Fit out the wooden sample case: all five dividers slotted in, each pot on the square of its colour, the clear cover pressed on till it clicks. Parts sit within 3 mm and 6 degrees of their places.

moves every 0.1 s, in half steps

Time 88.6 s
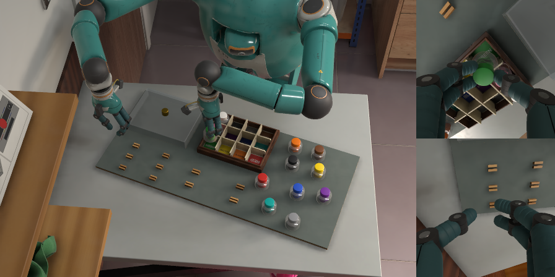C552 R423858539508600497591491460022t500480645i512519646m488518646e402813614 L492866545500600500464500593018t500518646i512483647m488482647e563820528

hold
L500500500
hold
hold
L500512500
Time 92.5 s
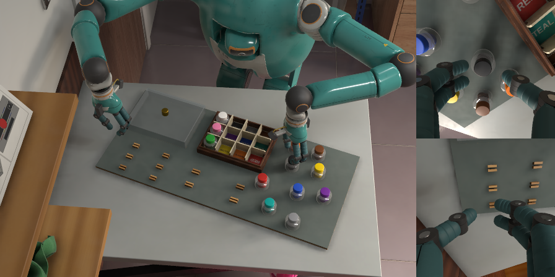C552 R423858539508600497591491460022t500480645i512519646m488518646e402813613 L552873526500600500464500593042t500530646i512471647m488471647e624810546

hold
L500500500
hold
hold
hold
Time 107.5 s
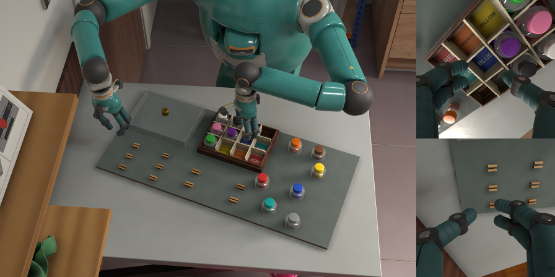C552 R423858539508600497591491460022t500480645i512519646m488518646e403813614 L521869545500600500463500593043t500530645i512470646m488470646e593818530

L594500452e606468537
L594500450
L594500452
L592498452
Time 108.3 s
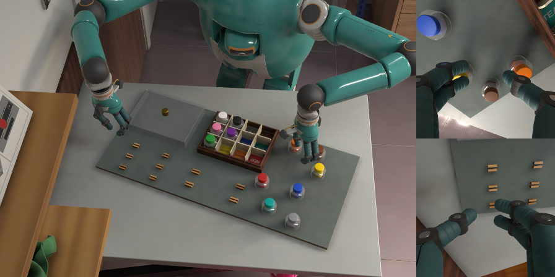C552 R423858539508600497591491460022t500480645i512519646m488518646e402813613 L559869525500600500463499593042t500530645i512471646m488471646e630803552

L567522467
L539532480
L518524489
hold
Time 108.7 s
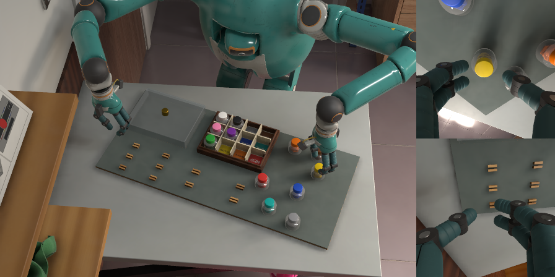C552 R423858539508600497591491460022t500480645i512519646m488518646e402813613 L572874518499600500463499593042t500530645i512471646m488471646e633801557

hold
hold
hold
hold
L498500502
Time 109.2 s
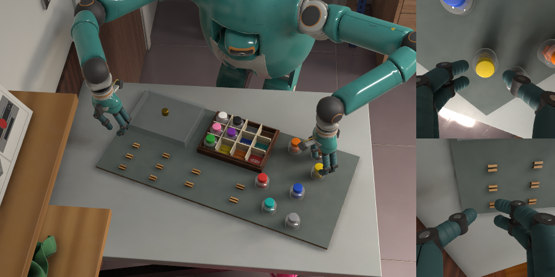C552 R423858539508600497591491460022t500480645i512519646m488518646e402813613 L572874518500600500463500593042t500530645i512471646m488471646e633801557

hold
hold
hold
L500510500t500496500i500504500m500504500
L500522500
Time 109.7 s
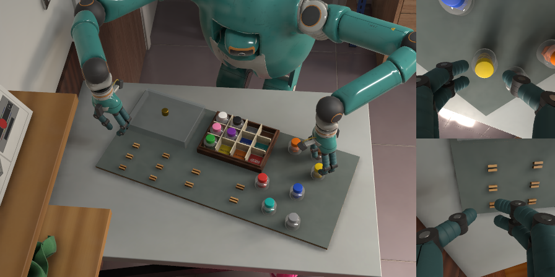C552 R423858539508600497591491460022t500480645i512519646m488518646e402813613 L572875518500600500463500593041t500530645i512472646m488472646e633801557

L500526500t500496500i500504500m500504500
L500522500t500496500i500504500m500504500
L500514500t500496500i500504500m500504500
Lt500496500i500504500m500504500
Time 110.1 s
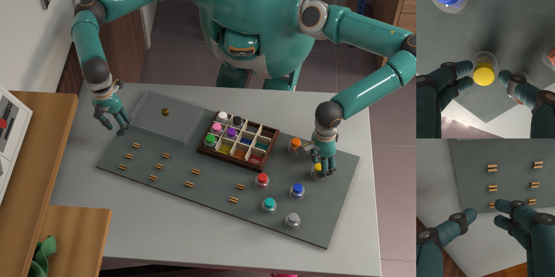C552 R423858539508600497591491460022t500480645i512519646m488518646e402813613 L572880518500600500463500593030t500524645i512477646m488477646e633803556

L500500500t500496500i500504500m500504500
Lt500496500i500504500m500504500
Lt500496500i500504500m500504500
Lt500496500i500504500m500504500
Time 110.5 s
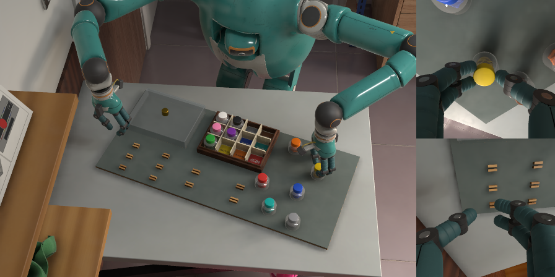C552 R423858539508600497591491460022t500480645i512519646m488518646e402813613 L572880518500600500463500593022t500520645i512481646m488481646e633803556

Lt500501500i500504500m500499500
L500496500t500499500i500500501m500501500
L500480500t500495498i500502499m500504499
L498460500t500491497i500504498m500506498
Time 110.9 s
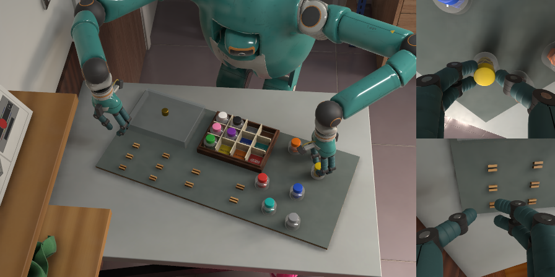C552 R423858539508600497591491460022t500480645i512519646m488518646e402813613 L572878518500600500463500593021t500520645i512482647m488481647e633802556

L492436502t500493498
L478424507t500493498i500505498m500506498
L449438514
L421466524e462522452
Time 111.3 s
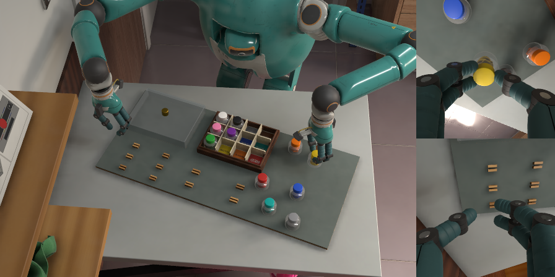C552 R423858539508600497591491460022t500480645i512519646m488518646e402813613 L566864520500600500463500593019t500518645i512483646m488482646e631801555

L407486528t500492497i500506498m500507498
L401496531
L401502533
L403500533
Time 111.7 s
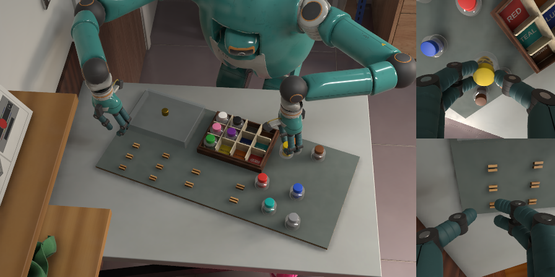C552 R423858539508600497591491460022t500480645i512519646m488518646e402813613 L545862526500600500463500593019t500518645i512483646m488482646e618809541

L403500533t500491497
L403500531i500507498e408520454
L403500531m500508498
L403500533
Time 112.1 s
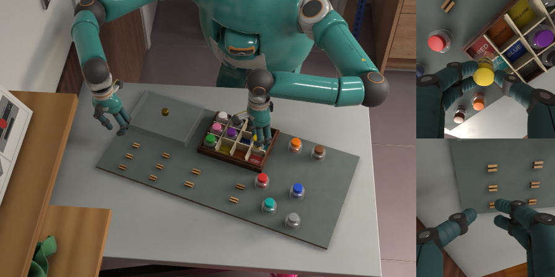C552 R423858539508600497591491460022t500480645i512519646m488518646e402813613 L524862533500600500463500593018t500518645i512483646m488482646e597814531

L405502531
L407504530
L431516523
L459526514m500508497
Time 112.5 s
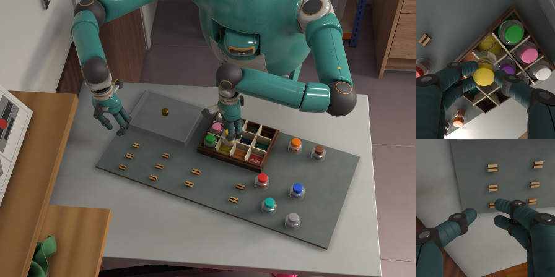C552 R423858539508600497591491460022t500480645i512519646m488518646e402813613 L505863539500600500463500593018t500518645i512483646m488482647e578817527

L484520507t500490496
L496508502
hold
hold
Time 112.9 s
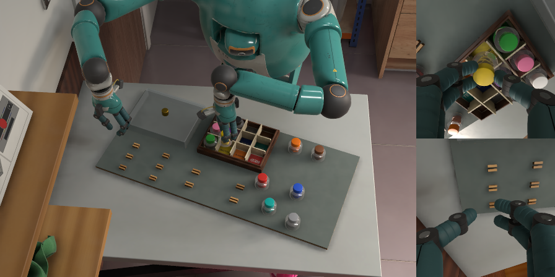C552 R423858539508600497591491460022t500480645i512519646m488518646e402813613 L503866540500600500463500593018t500518645i512483646m488482646e575819527

L500512498
L500524498
L500528500
L500526500
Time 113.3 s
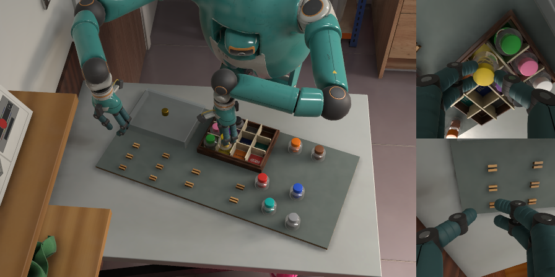C552 R423858539508600497591491460022t500480645i512519646m488518646e402813613 L503870540500600500463500593018t500518645i512483646m488482646e576821527

L500528500
L500528500
L500526500
L500524500
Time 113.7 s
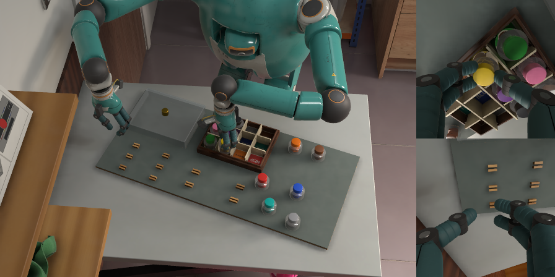C552 R423858539508600497591491460022t500480645i512519646m488518646e402813614 L503875540500600500463500593018t500518645i512483646m488482646e576824527

L500514500
hold
hold
Lt500495499i500504499m500504499
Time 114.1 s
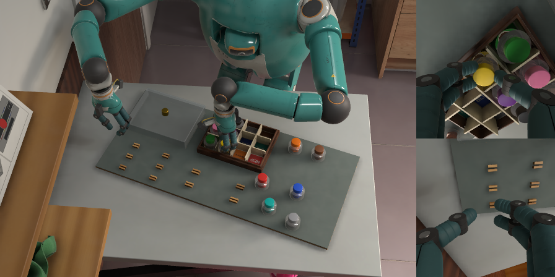C552 R423858539508600497591491460022t500480645i512519646m488518646e402813614 L503878540500600500463500593018t500518645i512483646m488482646e576825527

Lt500499500i500501500m500500501
L500500500t500501500i500498500m500498500
Lt500502500i500497500m500497500
Lt500504500i500496500m500496500
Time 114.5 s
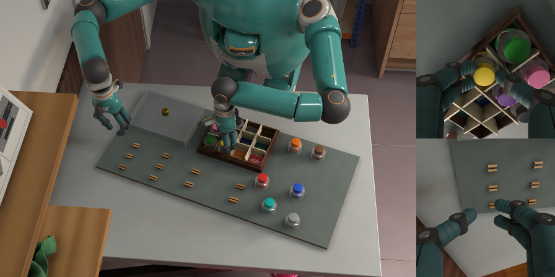C552 R423858539508600497591491460022t500480645i512519646m488518646e402813613 L503878540500600500463500593023t500520645i512481646m488481646e576825527

L502496498t500508500i500491500m500491500
L502480498t500510500i500491500m500488500
L506464492t500509500m500488500
L523460469t500504500m500496500
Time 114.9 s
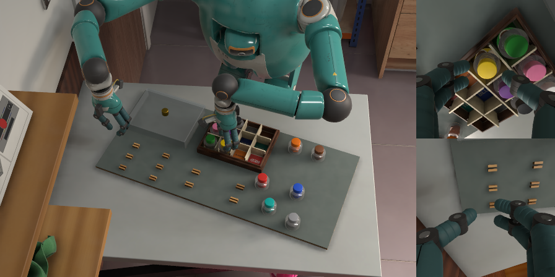C552 R423858539508600497591491460022t500480645i512519646m488518646e402813613 L504873538500600500463500593042t500530645i512472646m488470646e577823527

L541466442
L553480425m500502500
L558494419
L560502417
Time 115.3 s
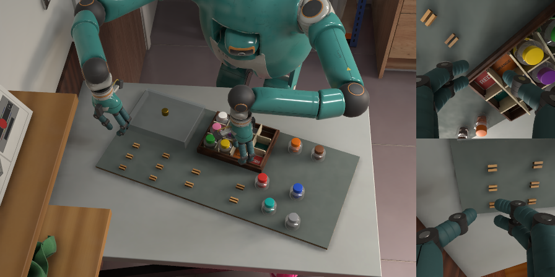C552 R423858539508600497591491460022t500480645i512519646m488518646e402813614 L516869522500600501463499593043t500531645i512471646m488471646e588819528

L558500417e547484510
L558500419
L560500417
L560502417
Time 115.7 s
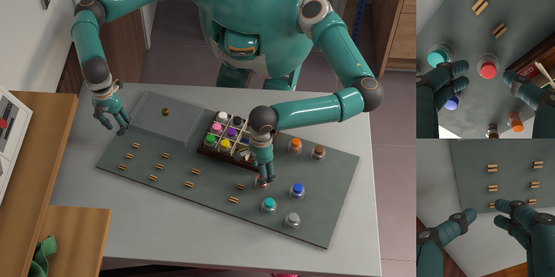C552 R423858539508600497591491460022t500480645i512519646m488518646e402813613 L529869504499600501463499593042t500531645i512471646m488471646e597817531

L558500419
L558500419498500498500
L558502419
L560506419
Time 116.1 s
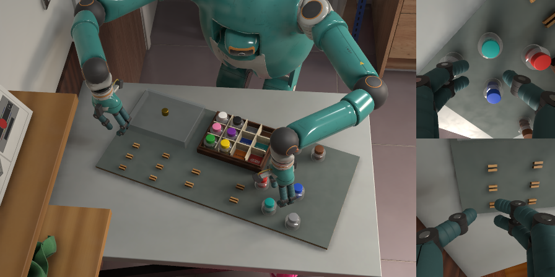C552 R423858539508600497591491460022t500480645i512519646m488518646e402813613 L541869487500600500463500593042t500531645i512471646m488471646e600817532

L555510425
L539522444
L522530467
L509522486
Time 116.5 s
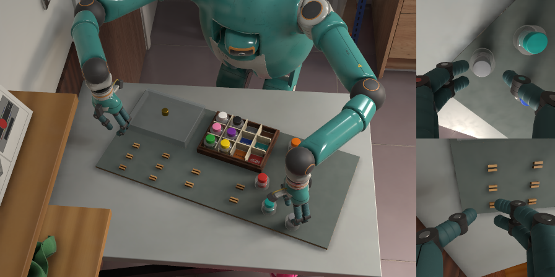C552 R423858539508600497591491460022t500480645i512519646m488518646e402813613 L549874476500600500463500593042t500531645i512471646m488471646e599819531

L504508496
hold
hold
L500510500t500496500i500504500m500504500
